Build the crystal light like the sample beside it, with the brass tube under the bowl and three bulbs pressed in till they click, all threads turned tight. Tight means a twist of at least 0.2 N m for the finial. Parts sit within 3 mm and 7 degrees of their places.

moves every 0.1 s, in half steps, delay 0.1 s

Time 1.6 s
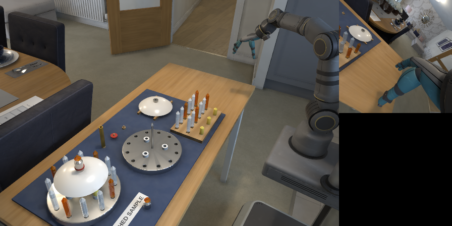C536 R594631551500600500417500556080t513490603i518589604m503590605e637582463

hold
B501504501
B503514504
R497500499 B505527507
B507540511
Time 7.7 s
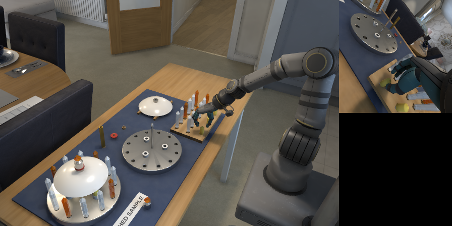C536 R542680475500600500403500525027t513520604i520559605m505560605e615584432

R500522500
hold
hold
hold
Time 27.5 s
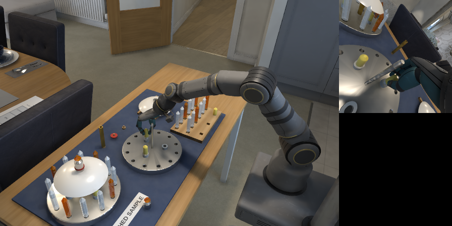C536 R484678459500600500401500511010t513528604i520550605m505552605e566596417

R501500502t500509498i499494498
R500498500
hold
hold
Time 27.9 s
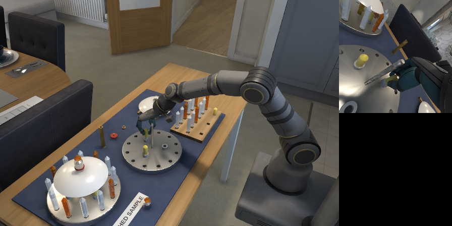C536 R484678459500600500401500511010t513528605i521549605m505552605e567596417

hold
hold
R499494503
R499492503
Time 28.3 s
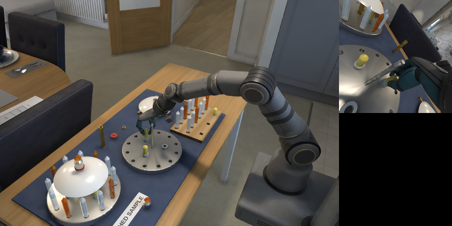C536 R484678459500600500401500511010t512528605i521549605m505552605e567596417

R499490503
hold
hold
hold
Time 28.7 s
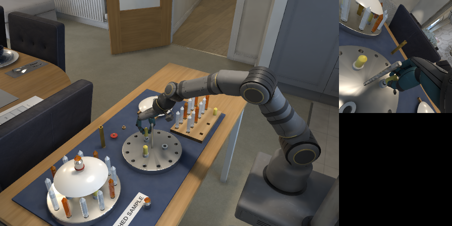C536 R483677459500600500401500511010t512528605i521549605m505552605e567596417

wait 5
R503502501
R503504501
R503508501
R503510501
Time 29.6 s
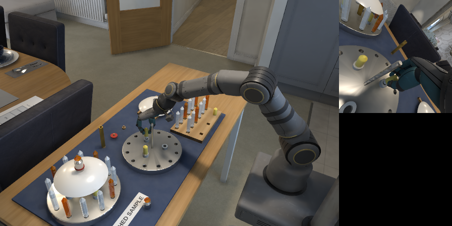C536 R484677459500600500401500511010t512528605i521549605m505552605e567596417

R501512502
R501512502t502510497
R500514500
R502512499
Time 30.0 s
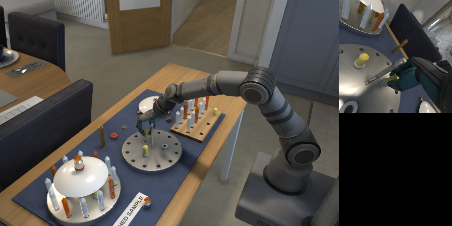C536 R484679459500600500401500511010t513528605i521549605m505552605e566597418

hold
hold
hold
hold
R500506500t502516494i498492497m500492497
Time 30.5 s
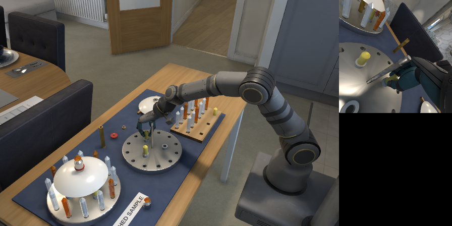C536 R484680459500600500401500511010t513528605i521549605m505552605e566597418

R500512500t503525489i497487495m500488494
R500518500t503526488m500487494
R501522502
R501524502i497487495
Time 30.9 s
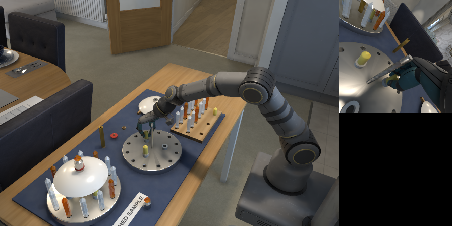C536 R484681459499600500401499511008t513529604i521549605m506552605e566597418

R501526502
hold
hold
R500518500
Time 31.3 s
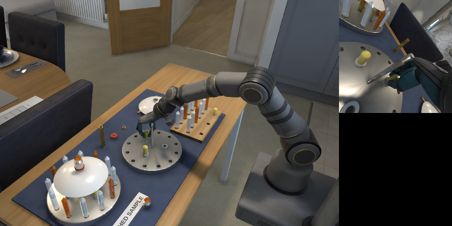C536 R484681459499600500401499511008t513529604i521548605m506552605e566597418

R500512500
R500506500
R500502500
hold
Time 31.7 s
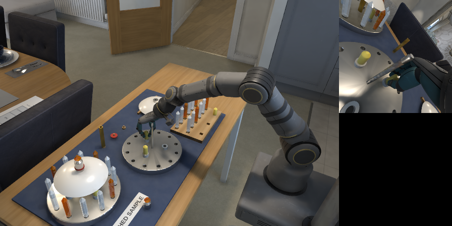C536 R484681459499600500401499512008t513529604i521548605m506552605e566597418

hold
hold
hold
R500500500
hold
hold
hold
R500500500
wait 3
Rt502518493i498491497m499491496
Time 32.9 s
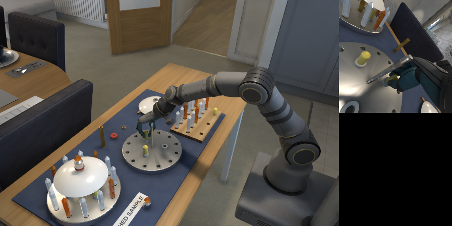C536 R484681459500600500401500511009t513529604i521549605m506552605e566597418

Rt500505498i499497499m500497499
Rt500499500i500501500m500501500
Rt500499500i500501500
Rt500499500i500502500m500502500
R501500502t500499500i500503500m500503500
Rt500494500i500508500m500507500
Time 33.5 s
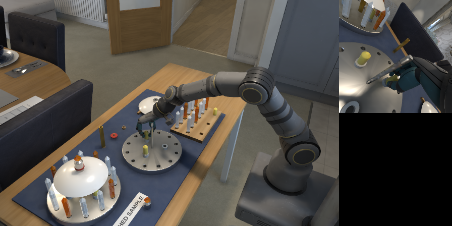C536 R484681459500600500401500511014t513526604i521550605m506554605e566597418

Rt500492500i500509500m500508500
Rt500494500i499506500m500504500
Ri499503500m499500500
R501494502
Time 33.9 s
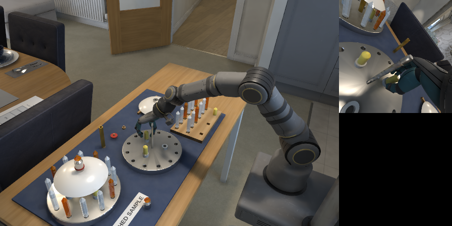C536 R484681459500600500401500511028t513519604i520559605m506561605e566597418

R501480502m500499500
R505458502500502500500
R517430511500510500500
R534410521500520500500
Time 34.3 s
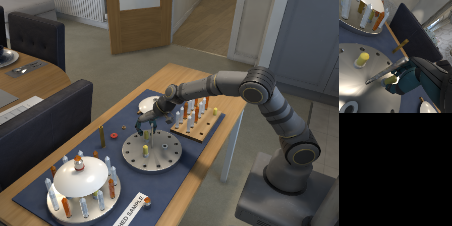C536 R484677459500600500401500512028t513519604i520560605m506560605e568595417

R561408543500532500500
R585420560500540500500
R603442572500546500500
R611458577500550500500
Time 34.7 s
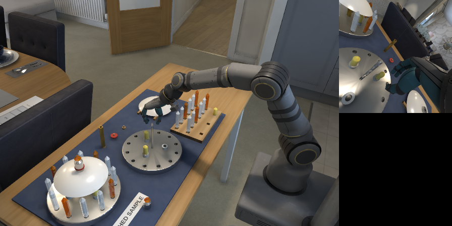C536 R493664465500600500404500528028t513519604i520560605m506560605e577588414

R613474577498552501500
R610482575498552501500
R608490574499552498500e541484491
R605494573499550498500e532488490
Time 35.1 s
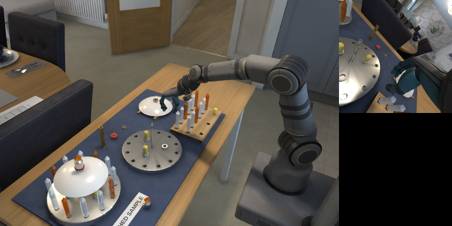C536 R508660475499600500413499550028t513519604i520560605m506560605e585585413

R605496573499550498500
R605498573500550500500
R605500573500552500500
R605500573500552500500
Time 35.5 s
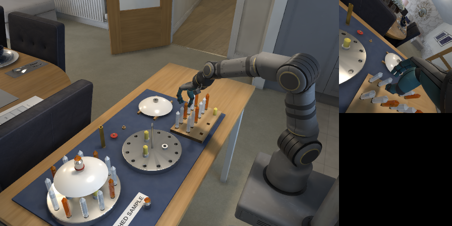C536 R527659488499600500432500574028t513519604i520560605m506560605e590583412

R605502573499552498500
R608504574501552497500
R608516576501552497500
R608530576501552497500
